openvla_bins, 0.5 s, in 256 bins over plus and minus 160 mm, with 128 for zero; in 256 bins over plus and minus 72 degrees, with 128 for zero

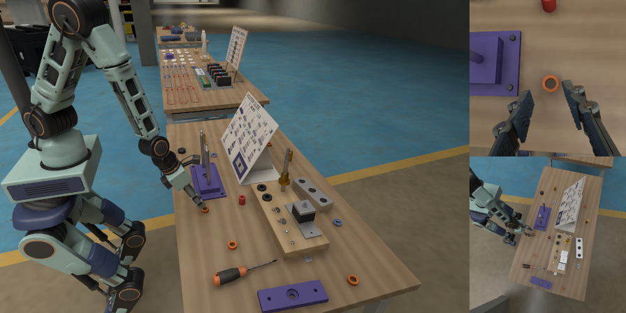R -135 155 949, 35 66 66, 50 47 -73, 44. Base. Camera 699, 0 -85 -53

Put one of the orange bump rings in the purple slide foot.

140 147 143 128 128 127 82 128 128 128
